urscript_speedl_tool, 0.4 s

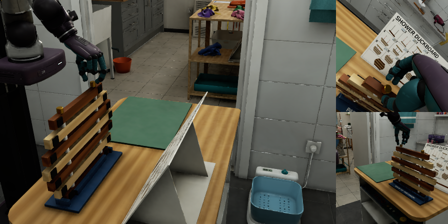R -237 378 1017, -2 100 0, 98 2 -22, 28, tips 15 25 124, 24 68 125, 6 68 125, -10 40 66, -22 39 60. Base. Camera 689, 0 44 90, 100 0 0

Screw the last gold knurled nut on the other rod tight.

speedl(in_tool([-0.004, 0.004, -0.001, -0.01, -0.03, -1.94]), a=5)
rq_move(179)
set_thumb([0.000, 0.000, 0.000])
set_index([0.000, 0.000, 0.000])
set_middle([0.000, 0.000, 0.000])
set_ring([0.000, 0.000, 0.000])
set_little([0.000, 0.000, 0.000])
set_base([0.000, 0.000, 0.000])
